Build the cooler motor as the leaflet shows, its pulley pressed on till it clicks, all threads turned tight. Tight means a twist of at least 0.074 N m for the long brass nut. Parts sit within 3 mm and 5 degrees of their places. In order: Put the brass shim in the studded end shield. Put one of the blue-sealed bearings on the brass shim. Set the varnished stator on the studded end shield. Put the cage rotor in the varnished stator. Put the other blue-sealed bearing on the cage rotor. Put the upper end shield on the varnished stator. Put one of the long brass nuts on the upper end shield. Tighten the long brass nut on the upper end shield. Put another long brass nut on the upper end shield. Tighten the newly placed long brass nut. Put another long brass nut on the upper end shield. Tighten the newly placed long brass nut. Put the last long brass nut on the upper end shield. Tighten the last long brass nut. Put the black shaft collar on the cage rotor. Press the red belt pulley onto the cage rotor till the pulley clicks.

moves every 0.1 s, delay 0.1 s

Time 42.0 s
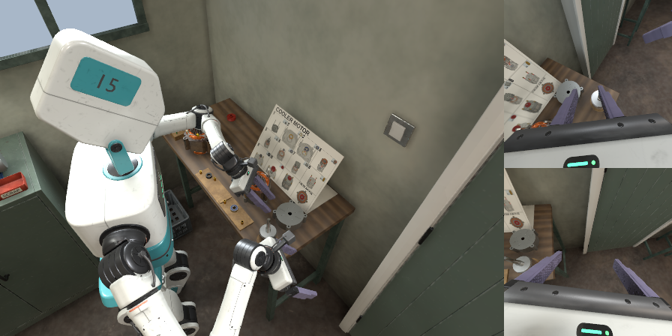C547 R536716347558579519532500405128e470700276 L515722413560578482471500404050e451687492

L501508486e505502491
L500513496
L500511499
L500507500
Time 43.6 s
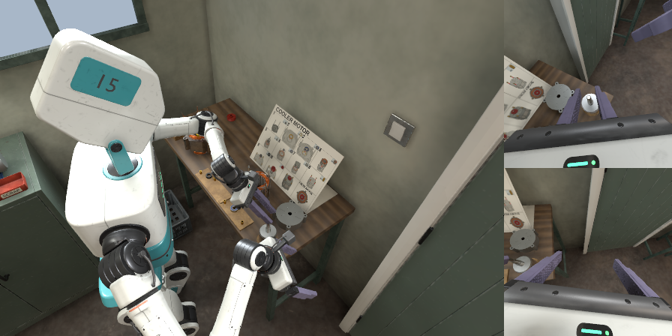C547 R536716347558579519532500405128e470700276 L516727403560577480468500405035e454689487

L499505501
L499511501
L499520501
L500526501
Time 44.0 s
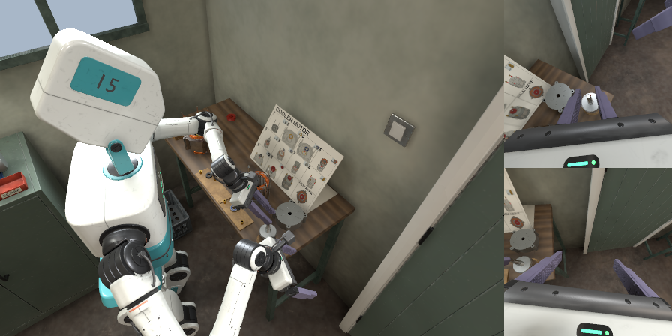C547 R536716347558579519532500405128e470700276 L516729403560577480468500405035e453691487

L499527500
L499524500
L500518500
L500511500
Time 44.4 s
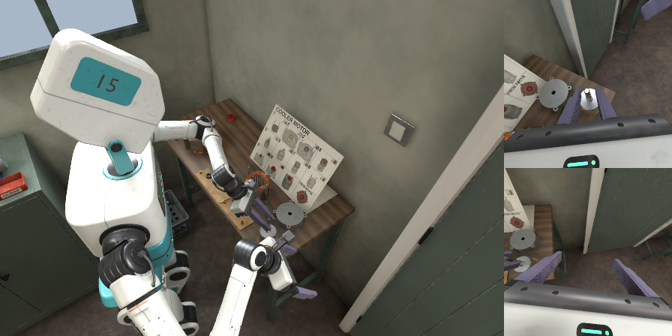C547 R536716347558579519532500405128e470700276 L516740403560578480468500405035e450696487

L500505500
L500501500
hold
L500500499500500500465
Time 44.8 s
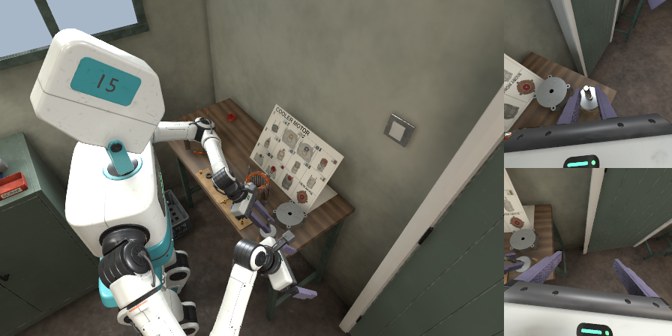C547 R536716347558579519532500405128e470700276 L516743403560577480468500405035e450698487

hold
L500500500
hold
hold
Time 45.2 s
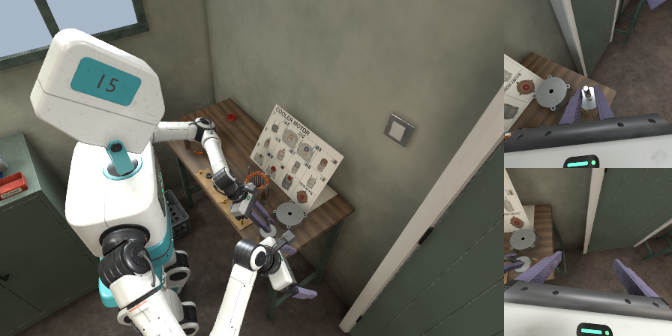C547 R536716347558579519532500405128e470700276 L516743403560577480468500405018e450698487

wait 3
L500497500
L500495500
L500489500
L500482500
L501472499
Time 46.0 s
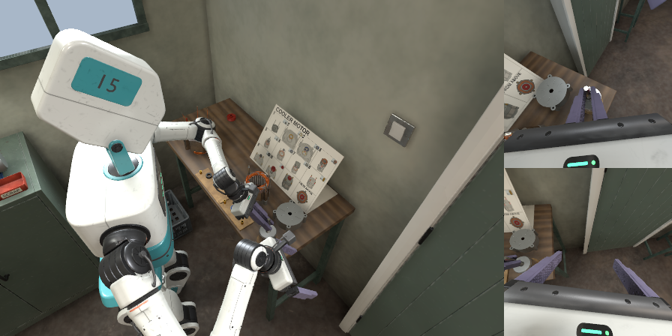C547 R536716347558580519532500405128e470700276 L515743403559578480468500405014e450698487

L501467499e506483503
L498461504
L497460512
L496461521
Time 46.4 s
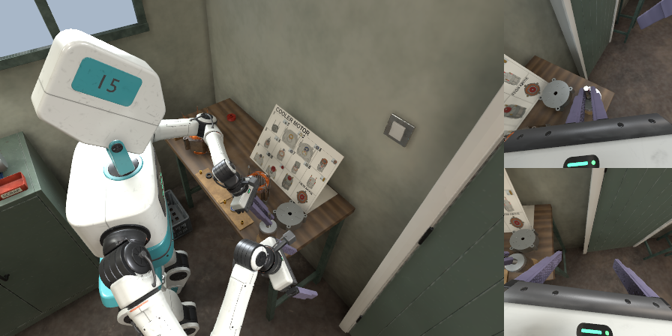C547 R536716347558580519532500405128e470700276 L515732404558579480468500405014e452691488

L495467531500498498500
L494471540500496498500
L493475546500496498500
L492478548500496499500
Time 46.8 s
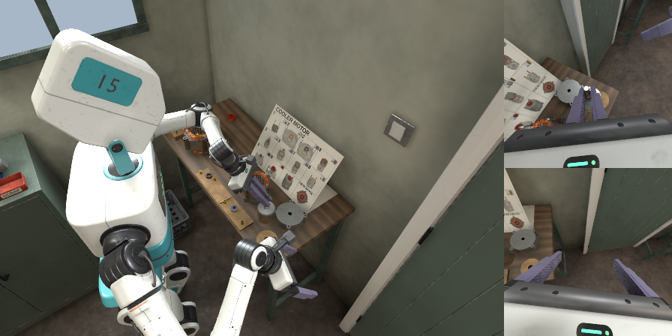C547 R536716347558579519532500405128e470700276 L514720414559579481469500405014e447685497

L492479549500495499500
L493480549500495498500e464489529
L493481550500495498500e461487528
L492483551500495498500e459490524
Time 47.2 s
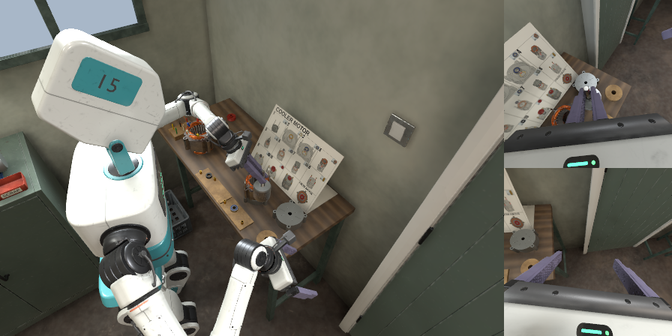C547 R536716347557580519532500405128e470700276 L510713437560579485476500403014e433681510

L491487549500495498500e459492520
L492497543e459495517
L494508535e464500512
L496516522e476503506
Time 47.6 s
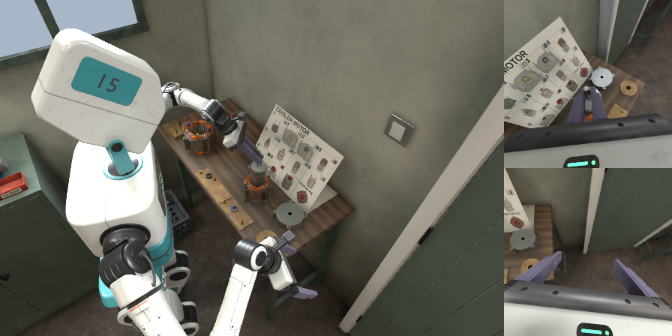C547 R536716347558580519532500405128e470700276 L507709456562578488481500402014e416677519

L497517509e488503502
L498512500e495503500
L498505499e498503499
L499499499e499500500
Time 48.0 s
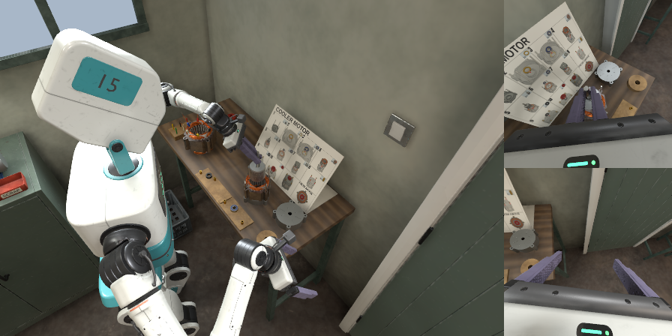C547 R536716347558580519532500405128e470700276 L506719464562578489482500402014e409680520

Le500497500
hold
hold
hold
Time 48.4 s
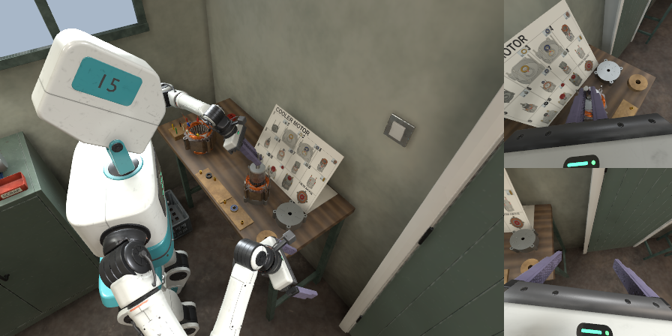C547 R536716347558580519532500405128e470700276 L506720464561578489482500402014e409680520

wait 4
L498493499
hold
hold
hold
L498500500
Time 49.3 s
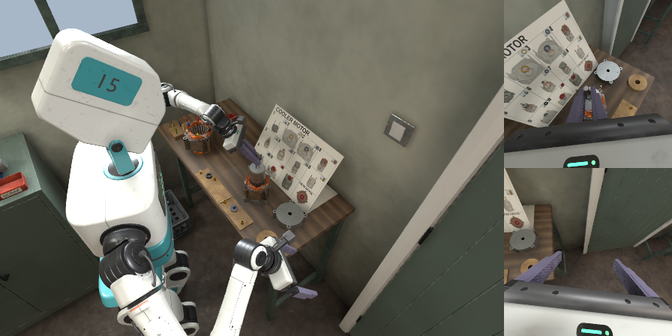C547 R536716347558580519532500405128e470700276 L506720464561578489482500402014e409680520

L498507500
L498514499
L499516499
L498518500
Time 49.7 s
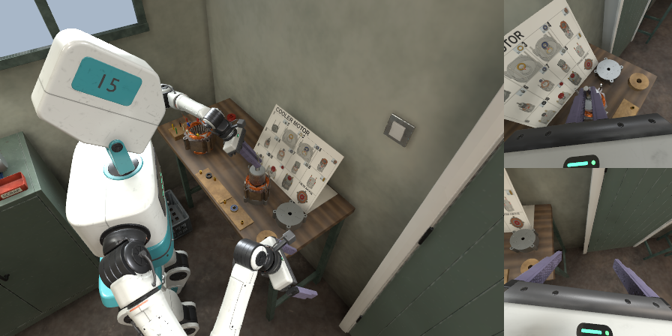C547 R536716347558580519532500405128e470700276 L506725464562578489482500402014e408681520

L498518500
L498518500
L498517499
L498514499
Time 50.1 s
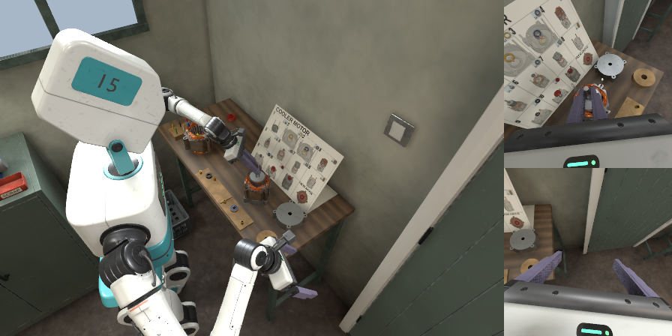C547 R536716347558580519532500405128e470700276 L506735464562578489482500402014e406685520

L498510499
L498505499
L498503499
hold
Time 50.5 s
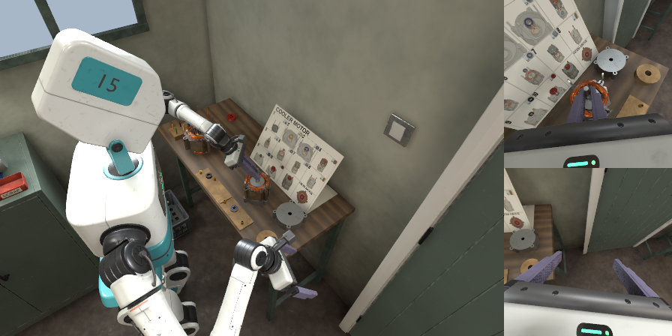C547 R536716347558580519532500405128e470700276 L506742464562578489482500402014e406688519

hold
hold
L499500500500500500516
hold
hold
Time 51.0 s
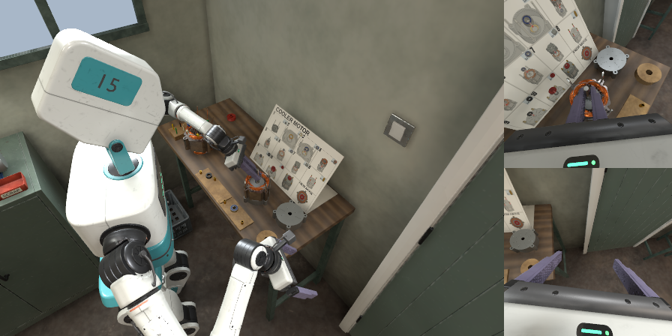C547 R536716347558579519532500405128e470700276 L506743464562578489482500402014e406688519

hold
hold
hold
L499498500
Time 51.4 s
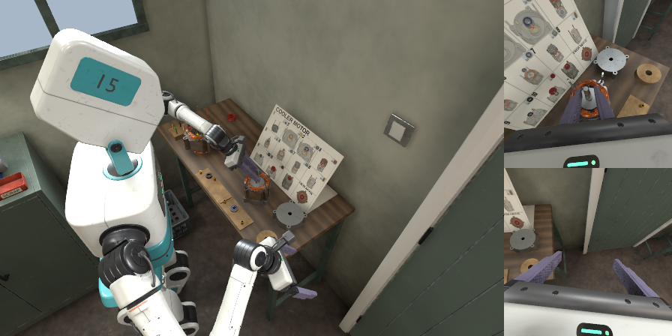C547 R536716347558579519532500405128e470700276 L506743464562577489482500402030e406688519

L499491500
L499478499500502501518e501488503
L499465498500507501500e501481504
L496460495500510501500
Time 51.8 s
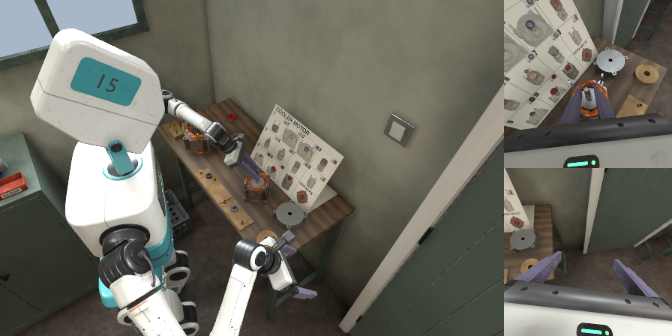C547 R536716347558579519532500405128e470700276 L506738464562578488481500402030e406686519

L489465490500510501500
L480479481500511501500
L470497472501513502500
L464512468501513502500
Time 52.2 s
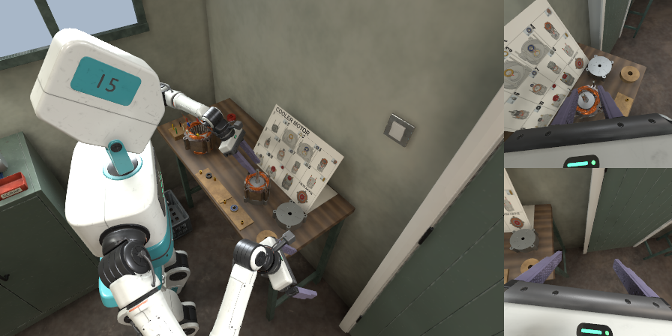C547 R536716347558579519532500405128e470700276 L501724459558579479466500406048e404679521

L463524468500513501500
L468534472500510501500
L475541478500506501500
L484547485
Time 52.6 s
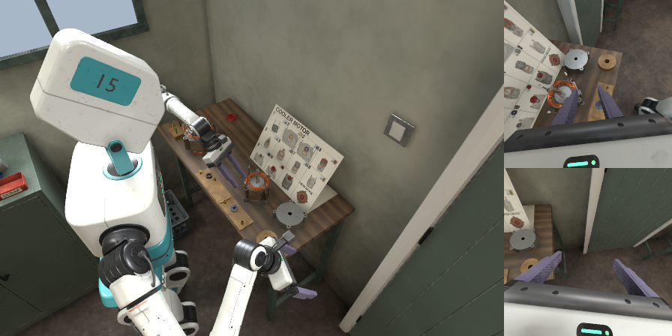C547 R536716347558579519532500405128e470700276 L486734446552580470449501414048e400682521

L492549493e498517496
L497545498e500515496
L500537500e501513496
L500528500
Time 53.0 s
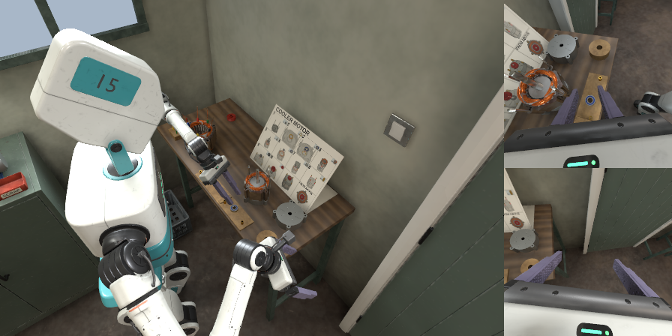C547 R536716347558579519532500405128e470700276 L481754442551580469448500415048e399689520

L500518500
L499509500
L500503501
hold
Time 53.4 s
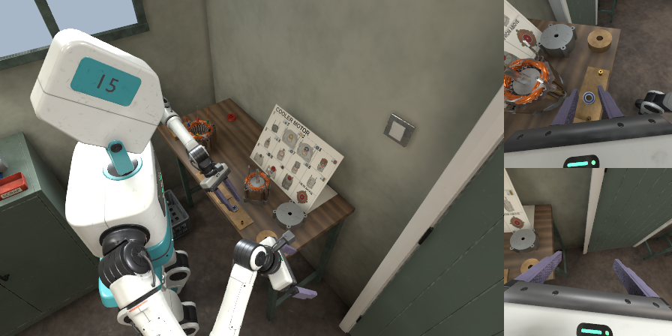C547 R536716347558579519532500405128e470700276 L481763442551580469448500415048e399693518

hold
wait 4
L501501500
hold
hold
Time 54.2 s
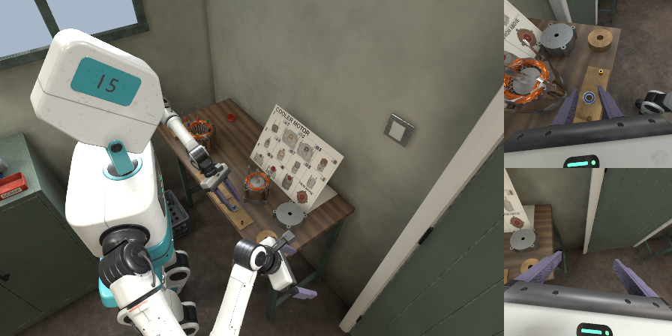C547 R536716347558579519532500405128e470700276 L482763442551580469448500415048e399693518

hold
L500503500
L500508501
L500512501
L501513500
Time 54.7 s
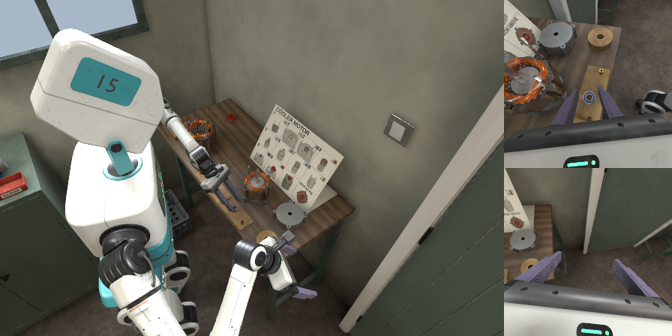C547 R536716347558579519532500405128e470700276 L482765442551580469448500415048e399694518

L500511500
L500508500
L500504500
hold
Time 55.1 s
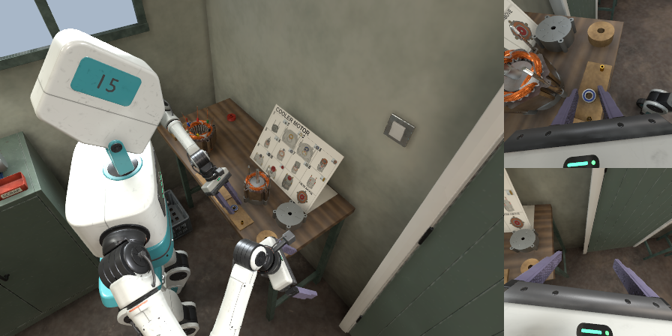C547 R536716347558579519532500405128e470700276 L482769442551580469448500415048e399696517

hold
L500500500500500500460
L500500500500500500460
L500500500500500500460
hold
L500500500500500500460
